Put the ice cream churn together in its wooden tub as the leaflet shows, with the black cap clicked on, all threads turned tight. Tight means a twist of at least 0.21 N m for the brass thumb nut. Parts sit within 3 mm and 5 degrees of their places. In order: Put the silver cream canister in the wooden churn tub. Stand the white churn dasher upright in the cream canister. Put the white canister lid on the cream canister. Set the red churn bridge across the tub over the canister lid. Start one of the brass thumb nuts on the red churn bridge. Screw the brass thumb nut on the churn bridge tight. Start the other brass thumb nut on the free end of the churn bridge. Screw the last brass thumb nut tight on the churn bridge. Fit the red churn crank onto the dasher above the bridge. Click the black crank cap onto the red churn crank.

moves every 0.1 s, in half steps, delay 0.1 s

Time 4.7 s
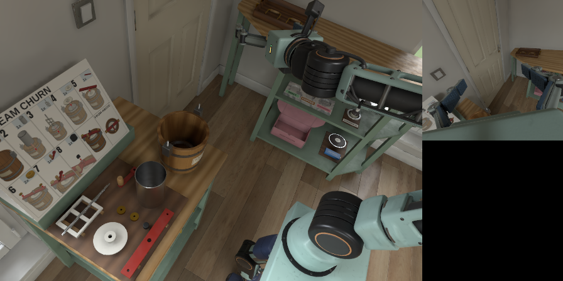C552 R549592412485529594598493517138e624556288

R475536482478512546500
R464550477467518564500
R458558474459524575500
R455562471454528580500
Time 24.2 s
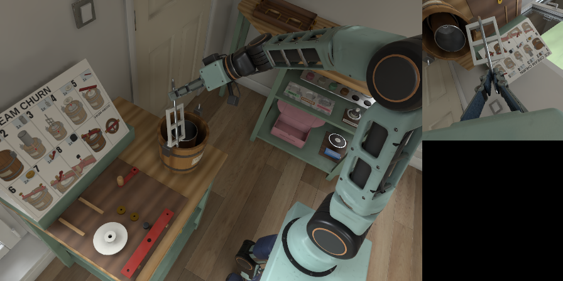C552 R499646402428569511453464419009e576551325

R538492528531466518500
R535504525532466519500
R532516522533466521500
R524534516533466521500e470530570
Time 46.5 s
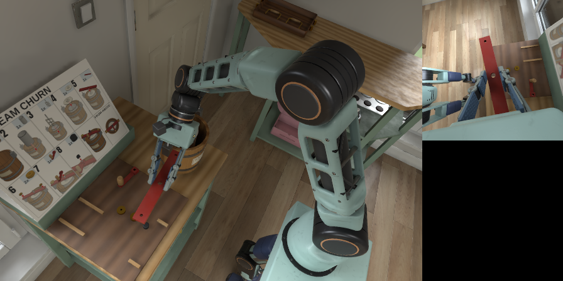C552 R493674350481584450407500536034e547562327

R520482602500494500500
R520484602500494500500
R520488602500494500500
R520488605501494501500
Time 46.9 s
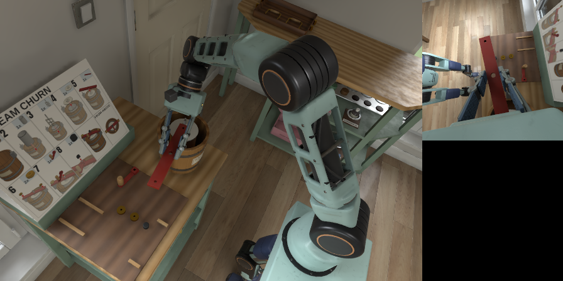C552 R497670369483584449405500532034e543568339

R522492604501494501500
R522494604501494499500
R520498599501494499500
R516506589501494501500e497562564
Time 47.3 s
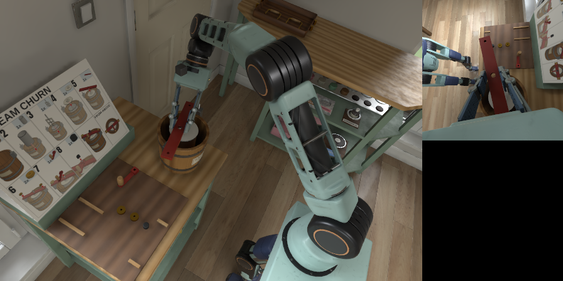C552 R503668395486584448404500526034e542579354

R512514571501496501500
R507516543500496500500
R504516521
R501512507
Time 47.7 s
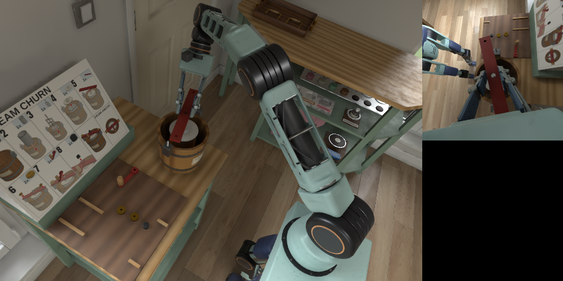C552 R506670411488584447403500522034e542591366

R500506500501500501500
hold
hold
hold
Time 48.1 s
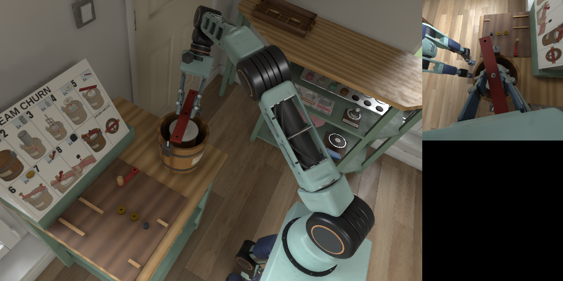C552 R506672411488584448402500522034e542592367

hold
hold
R500502500500512500500
R501504499500522500500
R503504497500526500500
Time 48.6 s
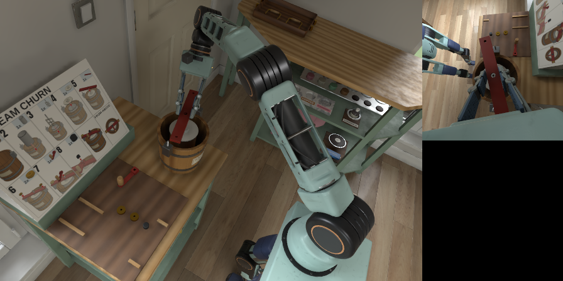C552 R506673411486585448403500525034e542591366

R501506499500528500500
R501508499500524500500
R501508499500520500500
R500512500
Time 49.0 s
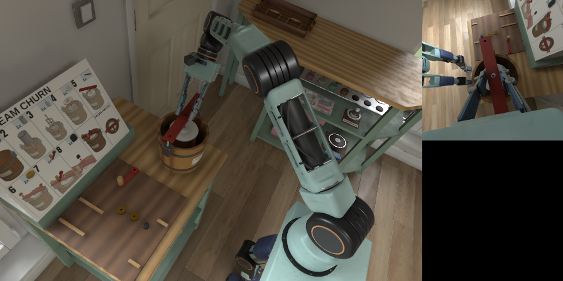C552 R507674411476584452410500544034e543586364

R500514500
R500510500
hold
R501498499
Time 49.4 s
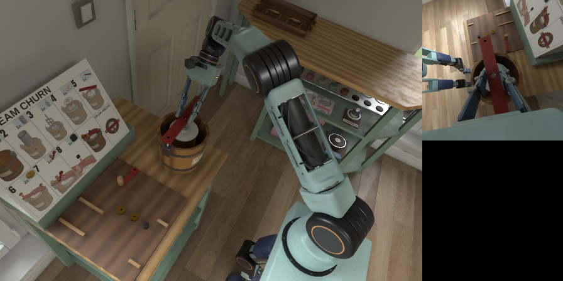C552 R507677411474584453412500548034e543586364

hold
R500500500
R500504500499502499500
R501508499
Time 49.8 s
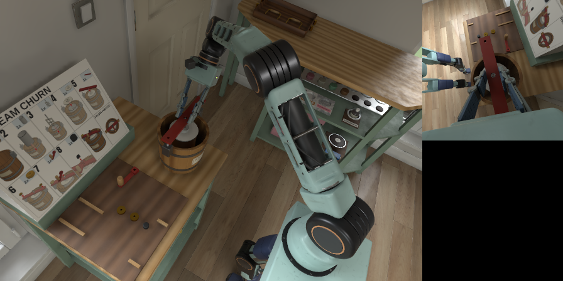C552 R507677411474584453412500548034e543586363

R501508499
R500508500
R500510500
R500510500
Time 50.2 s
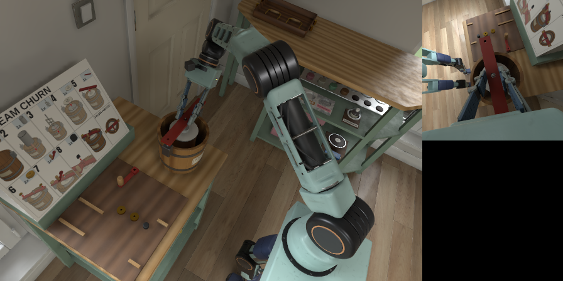C552 R507679411474584453413501549034e543587364

R500510500
R499510501
R499510501
R499508501
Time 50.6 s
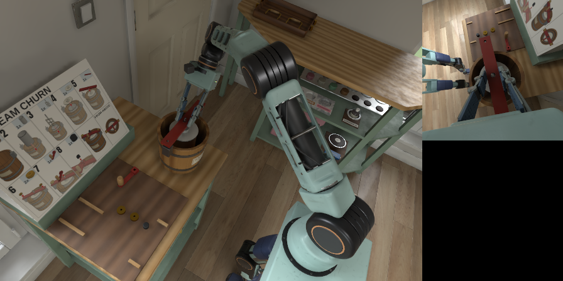C552 R507681411474584453413501549034e543588365

R500508503
R499508501
R500510500
R500510500
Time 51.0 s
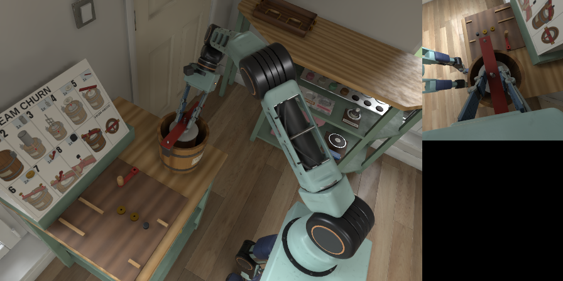C552 R507684411475584452412501548034e542589365

R500510500
R500510500
hold
R500498500
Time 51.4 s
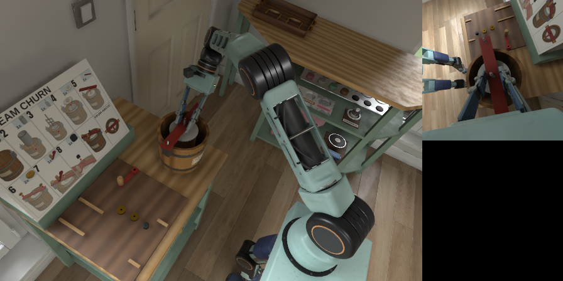C552 R507685411474584453412500548034e542590366

hold
hold
hold
hold
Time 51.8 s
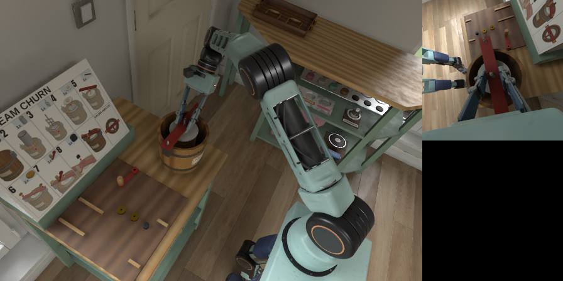C552 R507685411474584453413501548034e542590366

hold
R500500500500500500512
hold
hold
hold
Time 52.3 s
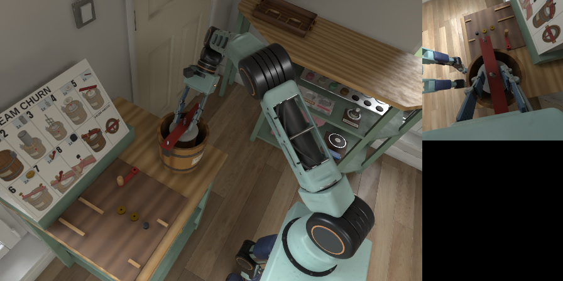C552 R507685411474584453412501548046e542590366

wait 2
R501476504
R501452504501498501500
R499440493503490503500
R491444473506478503500
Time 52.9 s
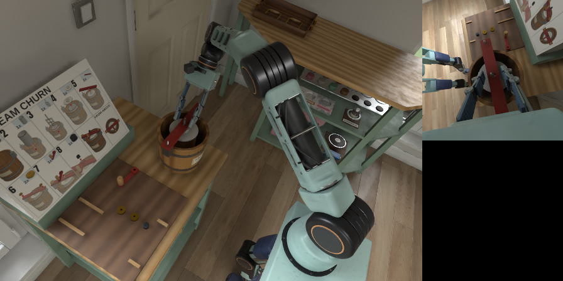C552 R507680411474584453412500548046e543588365

R472470441508464506500
R458494413513452507500
R453504401514446509500
R453504401515446510500
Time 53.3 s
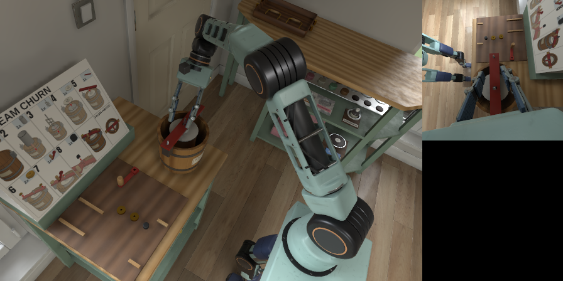C552 R501673400482587453403493524046e542580355

R453506401515446510500
R451506400514444509500e485474432
R451510403514444509500e485480435
R453518404515442510500
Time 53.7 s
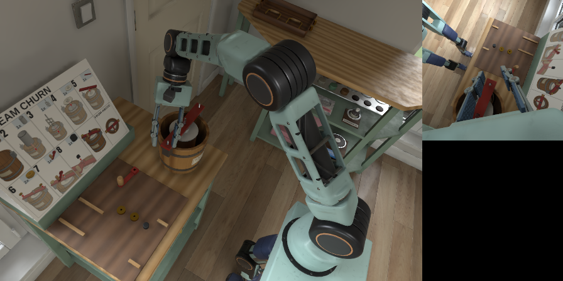C552 R491674378494591459403486481046e538573340

R457528408514440512500
R459536417515438513497
R464548427517436512500
R468558434517436512500
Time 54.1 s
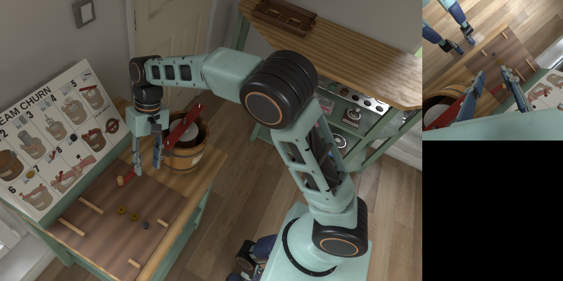C552 R481680358503595470423483439046e536570329

R473572446517438512500
R476582457518438513500
R482594467518436513500
R486598477517438512500
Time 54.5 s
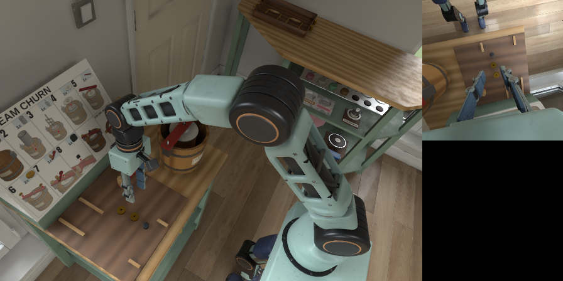C552 R474696346506599485463488408043e531573322

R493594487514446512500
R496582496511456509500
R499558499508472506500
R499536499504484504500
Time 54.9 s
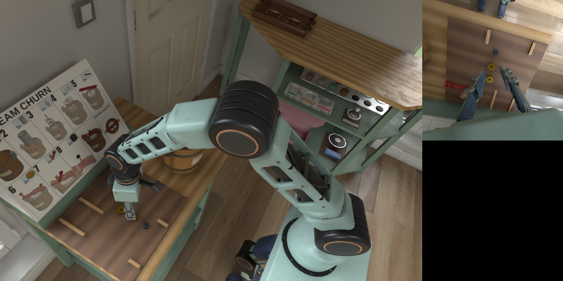C552 R473714343503600496500496400043e524579321

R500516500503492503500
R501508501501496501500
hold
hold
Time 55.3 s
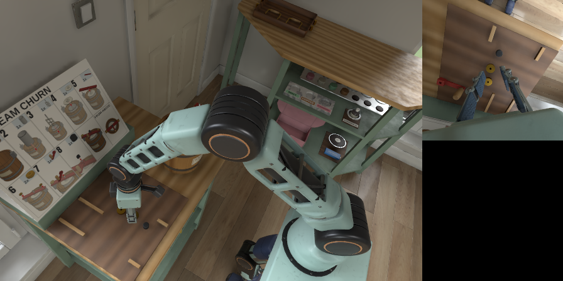C552 R472721343500600500513500401043e522582321

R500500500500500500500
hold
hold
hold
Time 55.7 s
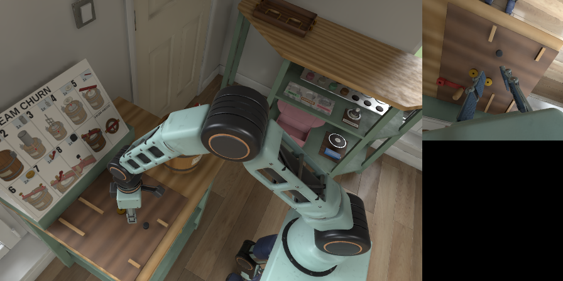C552 R472721343500600500513500401043e522582321

R498502518
R496506537e495510515
R496512548e492518524
R495518549500500500496e491522528
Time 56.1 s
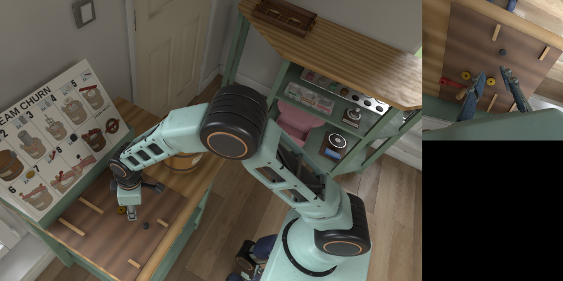C552 R472722345500600500513500401043e521583323

R495526541
R497532528500500500495
R500534514
R498528504
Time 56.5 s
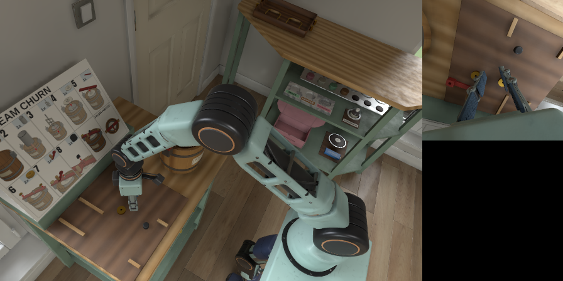C552 R471727355501600500513500401038e519588328

R500518500
hold
hold
R500502500500500500478
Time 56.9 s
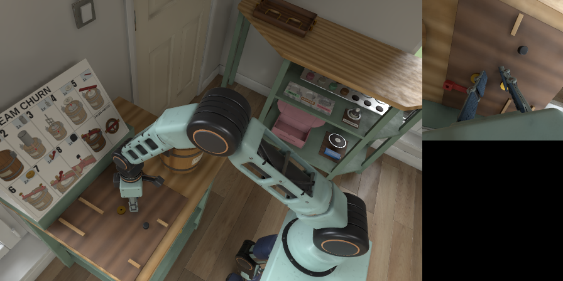C552 R471731356500600500513500401037e517591329

hold
hold
hold
R500498500
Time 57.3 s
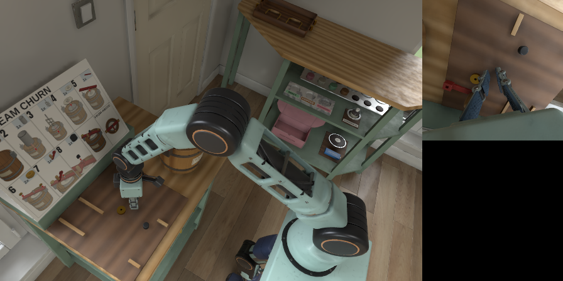C552 R471732356500600500513500401015e517591329

hold
hold
hold
R498482510500496500510
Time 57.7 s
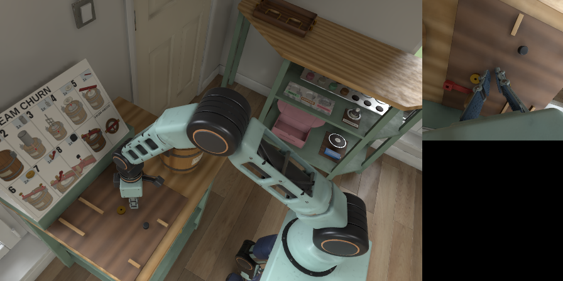C552 R471731356500600500513500401015e517591329

R495464521500492500522
R492462538500486500500
R489472549500482500519
R492482541500484500500
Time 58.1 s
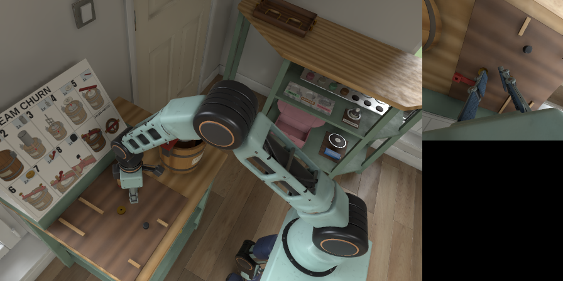C552 R470725362500600500520500402040e520589332

R497490525500490500500
R498494513
R498498507500498500500
hold
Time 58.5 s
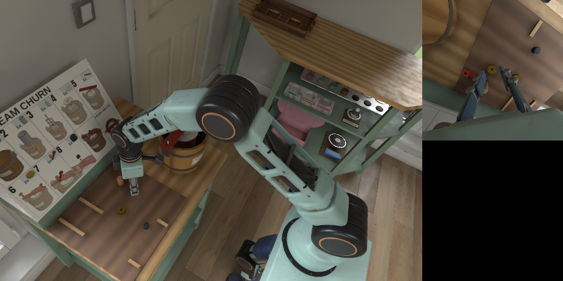C552 R469723367500600500527500404041e521589336

hold
hold
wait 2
R500518500
R501538499501500501496
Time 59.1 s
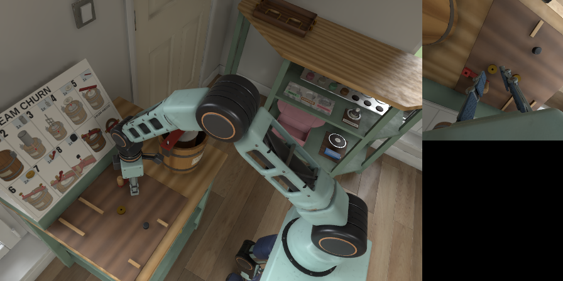C552 R469723367500600500527500404041e521589336

R501544499
R500534500
R500518500
R500506500
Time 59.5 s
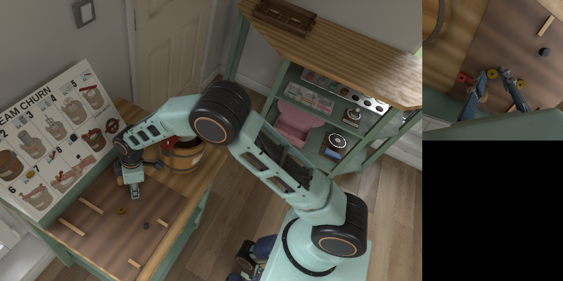C552 R469731367500600500527500404037e519594337

hold
R500500500500500500478
hold
hold
hold
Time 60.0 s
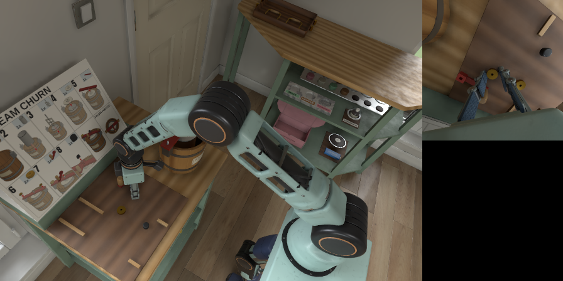C552 R469731367499600500527500404030e518594337

hold
hold
hold
hold
R500474500500494500500
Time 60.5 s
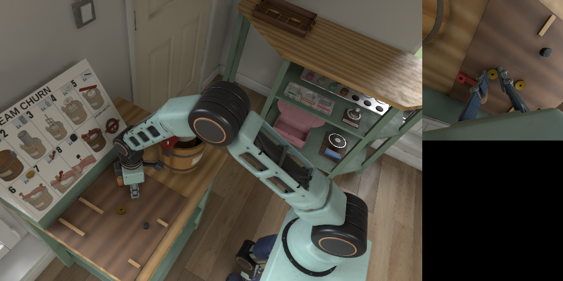C552 R469731367499600500527500404026e518594337

R499448501500486500500
R500428500501464499500
R500420500500440497500
R499414499499430499500
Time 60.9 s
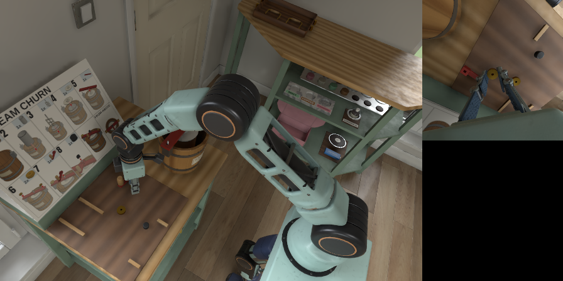C552 R469722367499600501540501408026e522588337

R501414501500430500500
R504418502500430500500e540458501
R506422503500430497500e538462502
R510428507500430497500e539468509
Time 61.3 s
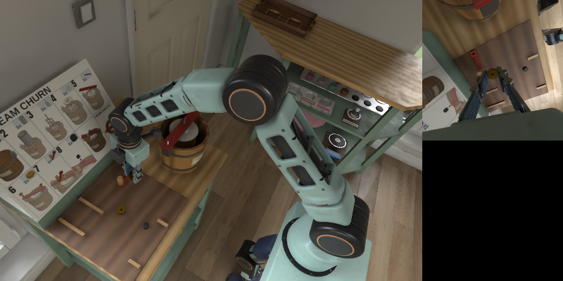C552 R469706367499600501577501436026e532578338

R518436513500430500500
R528444518500430500500
R535452522500430500500
R539458526500428497500
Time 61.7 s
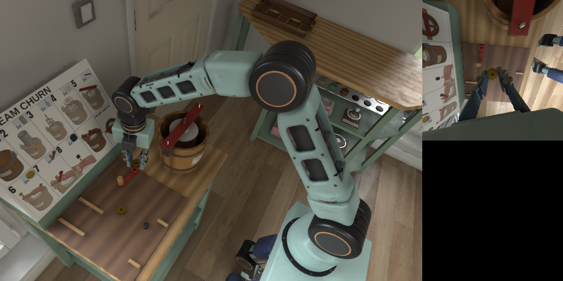C552 R472690369499600501599501484026e541570340

R546464531500430497500
R552470534499430499500
R557474537500428500500
R559480538500430500500
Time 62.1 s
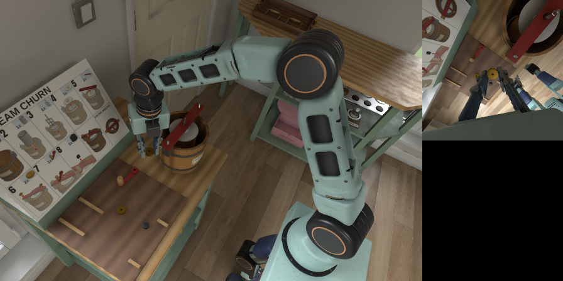C552 R483681376500600500590500543026e552565344

R557484537500436497500
R545490529500452497500
R528494520500470500500e525496515
R515498510500484500500e519500517
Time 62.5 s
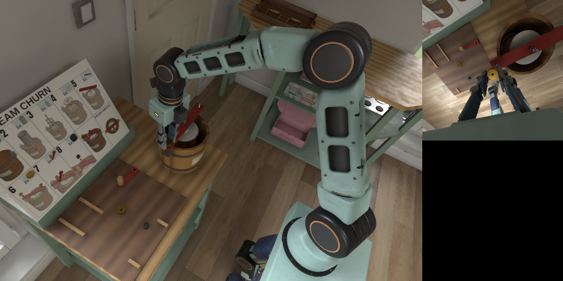C552 R495677383500600500562500579026e561562346

R507500504500492500500e512504513
R501500501e507502507
hold
hold
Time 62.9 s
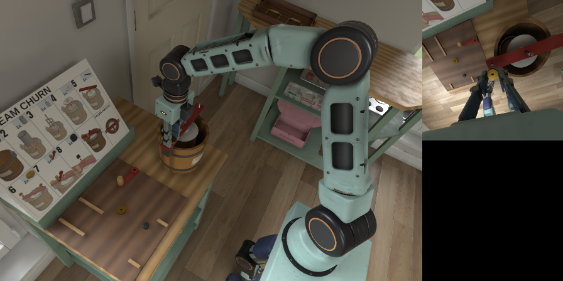C552 R497677385500600500555500584026e565563349

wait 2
R500500503
R497504506
R494506506e498510516
R491506505e500512520
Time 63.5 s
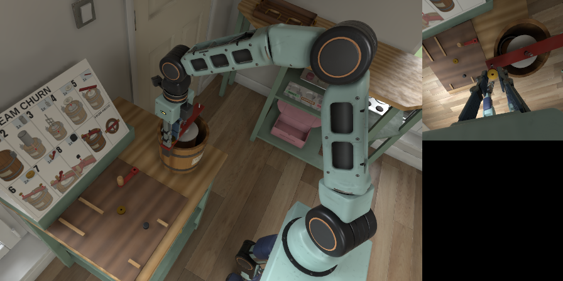C552 R497677385500600500555500583026e564563350

R493504507e500512517
R493504507500500500500e498510516
R496506504e500510517
R497508503e501510516
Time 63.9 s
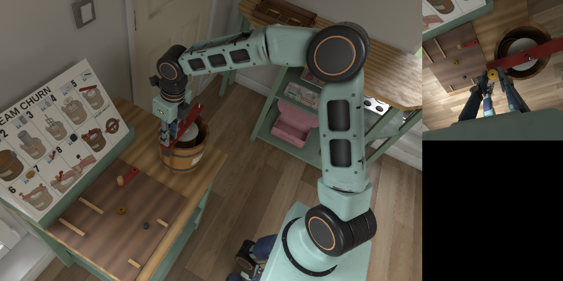C552 R495678387500600500555500583026e564565353

R499508501e501508513
R501510501e501508513
R500512500e502508514
R500512500e502510514
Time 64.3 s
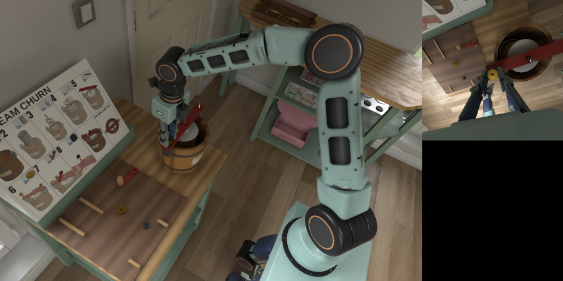C552 R495680387500600500555500583026e565567356

R500510500e500508511
R500510500
R500508500
R500500500
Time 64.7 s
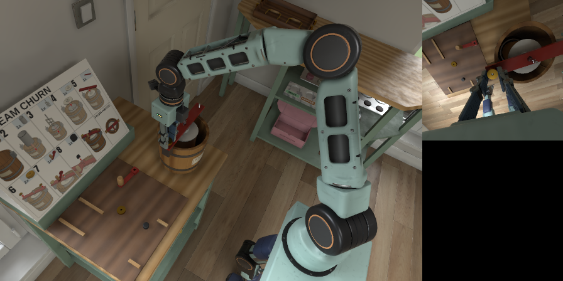C552 R494682387500600500555500584026e565568359

hold
hold
hold
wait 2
R501500501500522500500
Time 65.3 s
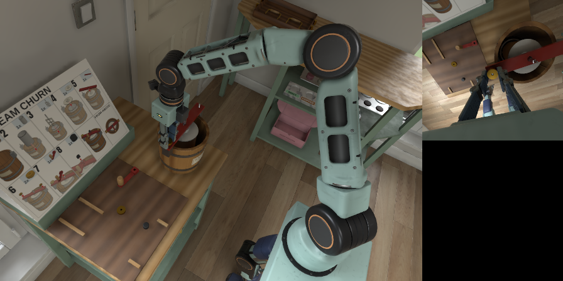C552 R494682387500600500555500584026e565568359

R501500501500548500500
R501500501500576500500
R501500501500596500500
R501500501500604500500
